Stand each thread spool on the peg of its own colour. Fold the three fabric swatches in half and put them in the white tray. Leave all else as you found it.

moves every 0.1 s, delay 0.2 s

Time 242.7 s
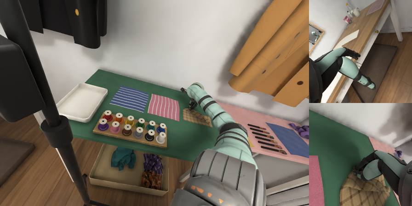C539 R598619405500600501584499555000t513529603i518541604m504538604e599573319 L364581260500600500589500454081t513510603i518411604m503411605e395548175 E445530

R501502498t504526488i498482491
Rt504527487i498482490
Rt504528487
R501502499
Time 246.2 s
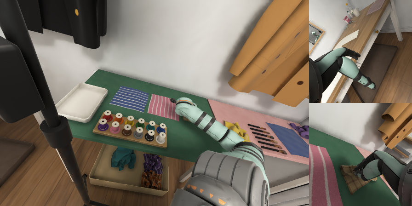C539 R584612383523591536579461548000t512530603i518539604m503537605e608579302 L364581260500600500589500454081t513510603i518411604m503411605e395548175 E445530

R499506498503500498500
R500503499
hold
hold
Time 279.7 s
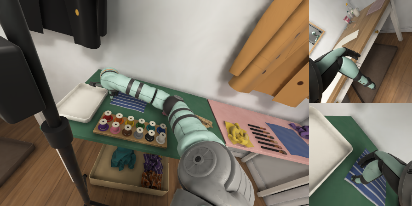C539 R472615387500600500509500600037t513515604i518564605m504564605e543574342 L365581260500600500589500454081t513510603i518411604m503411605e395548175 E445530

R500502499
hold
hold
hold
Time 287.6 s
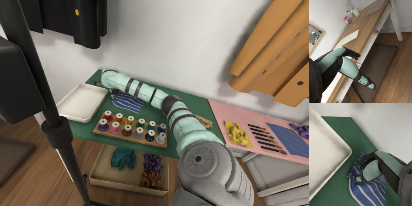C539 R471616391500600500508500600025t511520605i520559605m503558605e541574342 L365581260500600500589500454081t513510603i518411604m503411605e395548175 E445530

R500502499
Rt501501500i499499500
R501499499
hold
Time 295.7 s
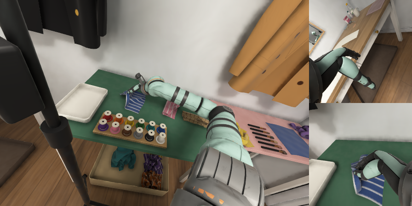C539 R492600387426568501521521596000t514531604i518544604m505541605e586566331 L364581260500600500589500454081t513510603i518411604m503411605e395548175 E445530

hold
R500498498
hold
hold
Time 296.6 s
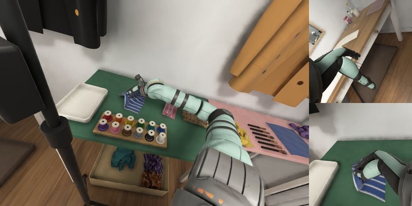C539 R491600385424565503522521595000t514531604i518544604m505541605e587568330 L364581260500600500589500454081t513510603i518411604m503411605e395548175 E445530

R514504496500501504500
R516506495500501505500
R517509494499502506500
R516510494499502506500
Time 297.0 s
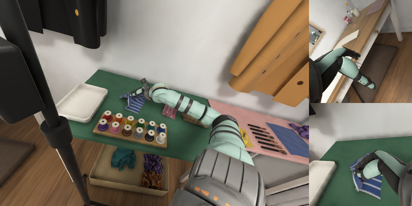C539 R497602384420560503521523595000t514531604i518544604m505541606e592571325 L364581260500600500589500454081t513510603i518411604m503411605e395548175 E445530

R515511495500501505500
R513512496500501505500
R511510496499501505500
R509508496499501504500
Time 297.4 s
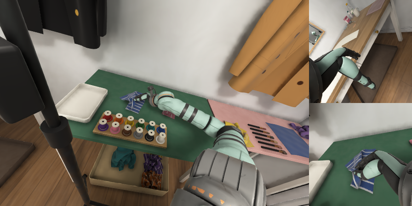C539 R503607382416553505521525594000t514531604i518544604m505541606e597577318 L364581260500600500589500454081t513510603i518411604m503411605e395548175 E445530

R507506497500501503500
R505504498
R503502498500500501500
hold
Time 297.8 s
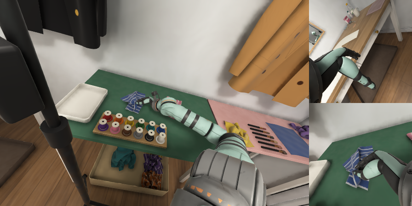C539 R507611381413549506521527594000t514531604i518544604m505541606e600581312 L364581260500600500589500454081t513510603i518411604m503411605e395548175 E445530

R500499499
hold
hold
hold
Rt500509496i499498498m498499498
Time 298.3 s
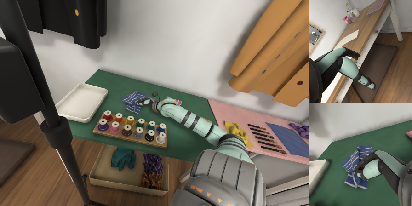C539 R507612381413548506521527594000t514531604i518544604m505541606e600582312 L364581260500600500589500454081t513510603i518411604m503411605e395548175 E445530

Rt499494500i500510501m499512500
Rt499484501i500518501m499524501
Rt499481501i500519501m499521500
Rt500486501i500513500m499514499
Rt500494500i500505500m499505499
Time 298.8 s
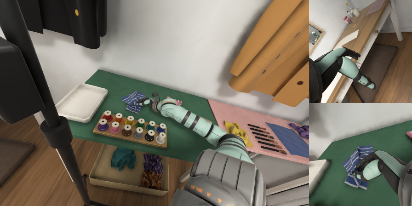C539 R507612381413548506521527594026t513520604i518559605m504559606e600582312 L364581260500600500589500454081t513510603i518411604m503411605e395548175 E445530

hold
hold
hold
hold
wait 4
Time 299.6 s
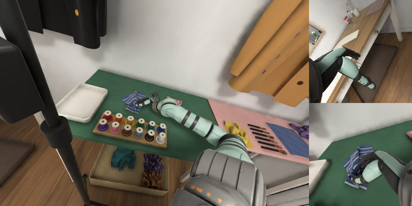C539 R507612381413548506521527594038t513514604i518564605m503564605e600582312 L364581260500600500589500454081t513510603i518411604m503411605e395548175 E445530

R501497499
hold
R501497499
R501496499
R501496498
R501495498
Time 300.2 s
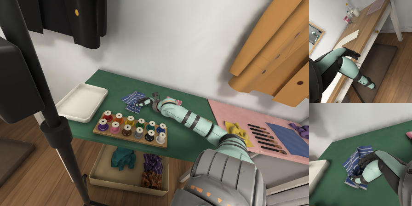C539 R507611381413548506521527594038t513514604i518564605m503564605e600581312 L364581260500600500589500454081t513510603i518411604m503411605e395548175 E445530

R502494499
R502494499
R502494498
R502493498
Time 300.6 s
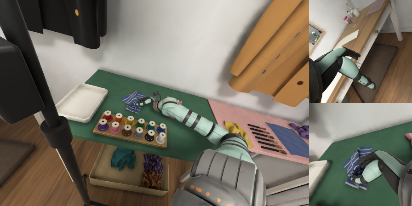C539 R508610381413548506521527594038t513514604i518564605m503564605e601580312 L364581260500600500589500454081t513510603i518411604m503411605e395548175 E445530

R502491499502497497500e502485507
R501490500503494494500
R500490500504493492500
R498489501504492491500
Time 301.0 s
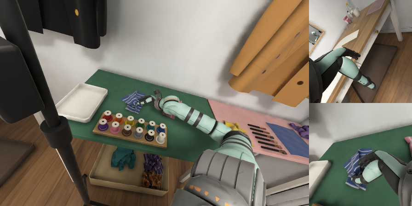C539 R508607381414551504519525595038t513514604i518564605m503564605e602577312 L364581260500600500589500454081t513510603i518411604m503411605e395548175 E445530

R496489502505491490500
R495490503505490490500
R493491503505490489500
R491492504506490489500
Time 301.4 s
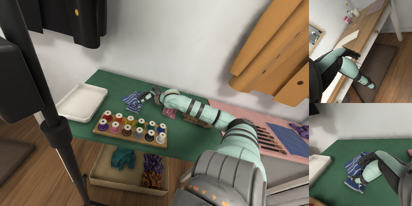C539 R507604382422563497509516598038t513514604i518564605m503564605e601566318 L364581260500600500589500454081t513510603i518411604m503411605e395548175 E445530

R490493504506489489500
R489493504506489488500
R489494504506489488500
R489494504506489488500
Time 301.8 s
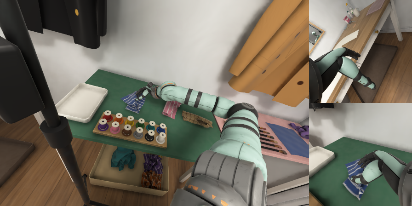C539 R503602384437577490493507600038t513514604i518564605m503564605e595551326 L364581260500600500589500454081t513510603i518411604m503411605e395548175 E445530

R489494503506489488500
R489496503506489489500e470464513
R490496504506490489500e461452511
R491496504506490488500e453446507
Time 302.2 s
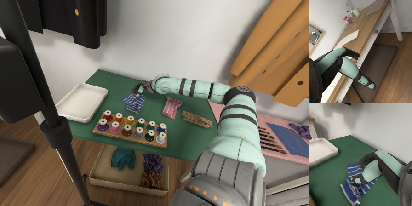C539 R499601386452587488479501598038t513514604i518564605m503564605e588542331 L364581260500600500589500454081t513510603i518411604m503411605e395548175 E445530

R491497502506490489500e451454503
R490498501505491490500e456468501
R491498502505491490500
R492499501504491491500
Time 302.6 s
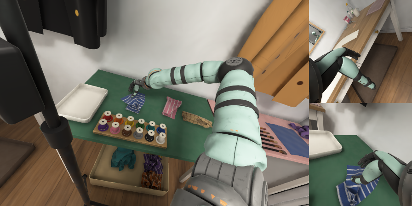C539 R494601389471595491462498593038t513514604i518564605m503564605e566520334 L364581260500600500589500454081t513510603i518411604m503411605e395548175 E445530

R493500501504493492500
R494500501504493492500
R494500500504493493500
R495500500503494494500
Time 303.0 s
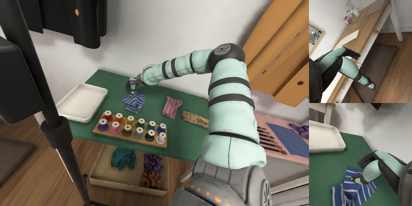C539 R491602390485599494451498587038t513514604i518564605m503564605e556516334 L365581260500600500589500454081t513510603i518411604m503411605e395548175 E445530

R495500500503495494500
R496499500503496495500
R497499499502496496500
R497499499502497497500
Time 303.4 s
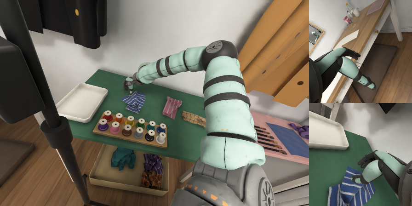C539 R489603391495600497444499583038t513514604i518564605m503564605e551516334 L365581260500600500589500454081t513510603i518411604m503411605e395548175 E445530

R498499500502498497500
R499498499502498498500
R499498499501498499500
hold
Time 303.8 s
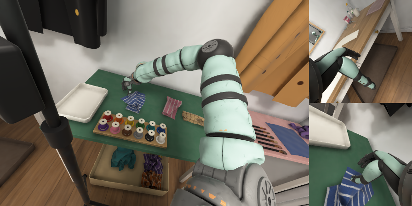C539 R488603391499600500440500580038t513514604i518564605m503564605e549516334 L365581260500600500589500454081t513510603i518411604m503411605e395548175 E445530

hold
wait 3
R502498498
hold
hold
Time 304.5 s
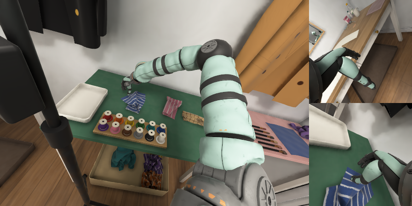C539 R488603392499600500439500580038t513514604i518564605m503564605e549516335 L365581260500600500589500454081t513510603i518411604m503411605e395548175 E445530

hold
R502497499501500499500
R506492503502501499500
R514484510503502500500
R524476516505502500500
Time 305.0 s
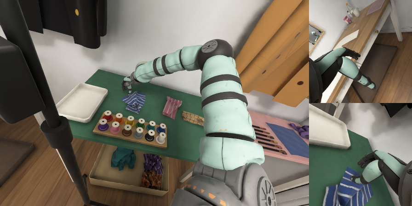C539 R488603392500600501440500580038t513514604i518564605m503564605e550516334 L365581260500600500589500454081t513510603i518411604m503411605e395548175 E445530

R533472521506503500500
R539474522505504500500
R542482519504504500500
R538493513502503500500
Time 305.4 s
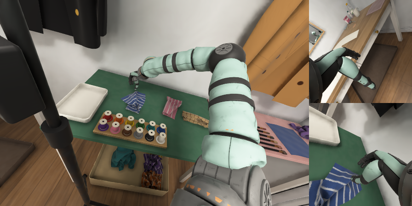C539 R500593401500600508443494582037t513514604i518564605m503564605e566519334 L365581260500600500589500454081t513510603i518411604m503411605e395548175 E445530

R529505506500501500500e531539502
R515517499498498499500e520544504
R498525491496495499500e510552506
R478528484495491500500e497556508 Le500501502
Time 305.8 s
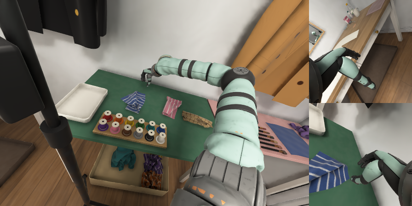C539 R514593407500600509445493583037t513514604i518564605m503564605e580536334 L364581260500600500589500454081t513510603i518411604m503411605e395548175 E445530

R464527481495488500500e486555509
R457520479497487500500e477548509
R456514478498488500500e474540507
R461507480499489500500e474529506
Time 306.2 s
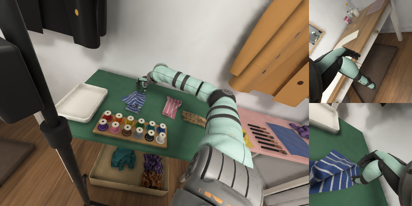C539 R505605401500600502435498576037t513514604i518564605m503564605e578554337 L364581260500600500589500454081t513510603i518411604m503411605e395548175 E445530

R472503485499492500500e479520504
R485500492500496501500
R496499497
hold
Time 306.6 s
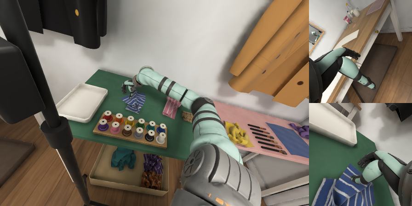C539 R488610393501600500424501565037t513514604i518564605m503564605e569567339 L364581260500600500589500454081t513510603i518411604m503411605e395548175 E445530

R501498499500500500500
hold
R501500499t500504500i500496500m500496500
R501505498i500498500m500499500
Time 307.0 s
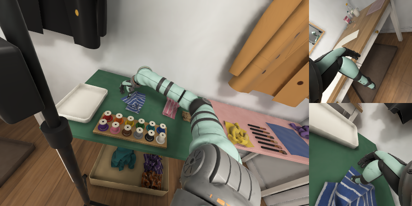C539 R487610393500600500423500564037t513514604i518564605m503564605e568567339 L364581260500600500589500454081t513510603i518411604m503411605e395548175 E445530

R501510498t500501500i500499500
R501512499t500501500i500499500m501500500
R500511499t500507499i500495499m500497499
R500509499t500502500i500497500m500497500
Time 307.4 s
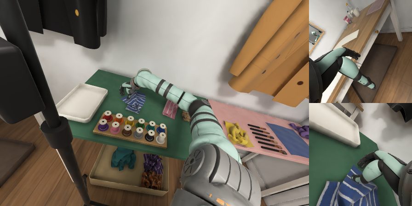C539 R487615393500600500423500564033t513517604i518562605m503563605e568570339 L364581260500600500589500454081t513510603i518411604m503411605e395548175 E445530

R501506499t500505500i500497500m500498500
R501502499t500498501i500502501m500501501
Ri500501500m500500501
Rm500499500
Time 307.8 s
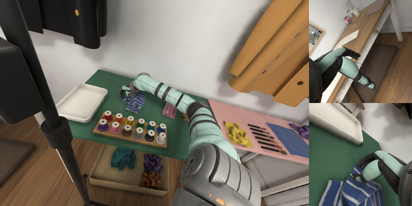C539 R487618393500600500423500564026t513521604i518559605m503560605e568572338 L364581260500600500589500454081t513510603i518411604m503411605e395548175 E445530

Rt500499500
hold
hold
R500498499
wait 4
R501499499
R501500498
R501501498
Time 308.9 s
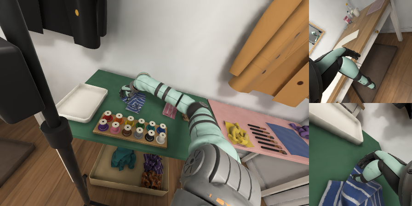C539 R487618393500600500423500564028t513519605i518560605m503560605e567572338 L364581260500600500589500454081t513510603i518411604m503411605e395548175 E445530

R501501498
hold
hold
hold
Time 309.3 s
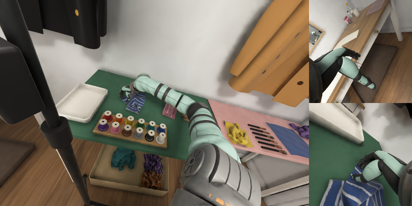C539 R487619393500600500423500564028t513519605i518560605m503560605e568572338 L364581260500600500589500454081t513510603i518411604m503411605e395548175 E445530

hold
R501499499t500505500i500496500m500495500
hold
R501500499
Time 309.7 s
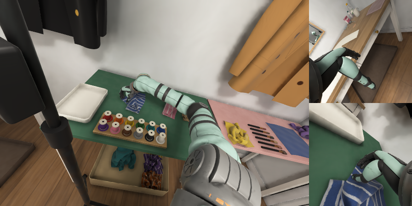C539 R487619393500600500423500564028t513519605i518560605m503560605e568572338 L364581260500600500589500454081t513510603i518411604m503411605e395548175 E445530

Rt500506500i500496500m500495500
Ri500496500m500495500
R500501500t500506499i500496500m500495500
Rt500502499i500496500m500495500
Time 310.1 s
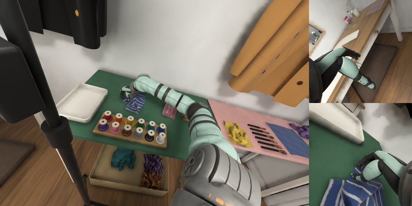C539 R487619393500600500423500564022t513521605i518556605m503555605e568572339 L364581260500600500589500454081t513510603i518411604m503411605e395548175 E445530

Ri500496500m500495500
Ri500496500m500495500
Ri500495500m500495500
Ri500495500m500494500
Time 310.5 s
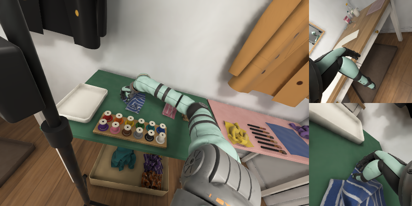C539 R486620392500600500423500564016t513521605i518551605m503548605e567573339 L364582259500600500589500455081t513510603i518411604m503411605e395549174 E445530

R501500499i500495500m500494500
Ri500494500m500499500
Rt500501500i500494500m500500499
R502502498i500494499
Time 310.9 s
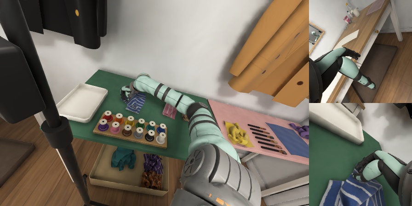C539 R487619393500600500423500564010t513522604i518546606m503544607e567572338 L364581260500600500589500454081t513510603i518411604m503411605e395548175 E445530

Rt500503500i500498499m500497499
R501501499t501509498i499496498m501494498
Rt501514496i499494497m501492497
Rt501516495i499492497m501493497
